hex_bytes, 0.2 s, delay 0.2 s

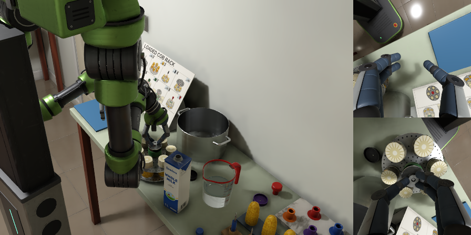R -53 905 1132, -2 100 -3, -100 -2 -2, 11, tips 0 -14 146, 12 15 147, -12 13 146. L -272 897 1310, 0 100 0, -11 0 99, 48, tips 0 33 145, 12 -32 146, -12 -32 147. Base. Camera 1902, 2 57 82, 100 -3 0

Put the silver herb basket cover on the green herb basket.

7FA7FF809800800800FFF8008008008008008008008008008008008008008008009F1800800800800800800800800800800800800
